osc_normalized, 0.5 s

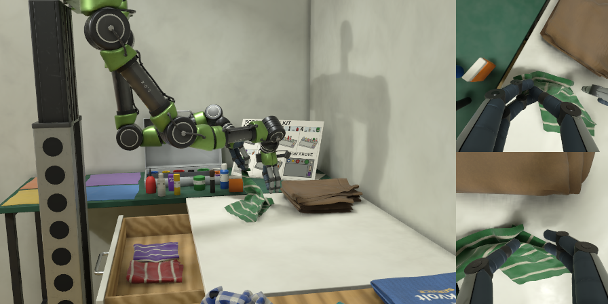R 622 -4 883, 8 -1 -100, 13 -99 2, 38, tips 0 -28 146, 12 27 147, -12 27 146. L 554 162 935, 37 3 -93, 40 -91 13, 0, tips 0 4 144, 12 -6 147, -12 3 144. Base. Camera 227 -1750 1326, 13 98 -17, 99 -14 -2

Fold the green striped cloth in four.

[0.031, 0.287, -0.110, -0.018, 0.049, 0.049, 0.40, 0.000, 0.000, 0.000, 0.000, 0.000, 0.000, 0.000, 0.000, 0.000, 0.000, 0.002, -0.001, 0.000, 0.000, 0.000, 0.99, 0.000, 0.000, 0.000, 0.000, 0.000, 0.000, 0.000, 0.000, 0.000, 0.000, 0.000, 0.000]
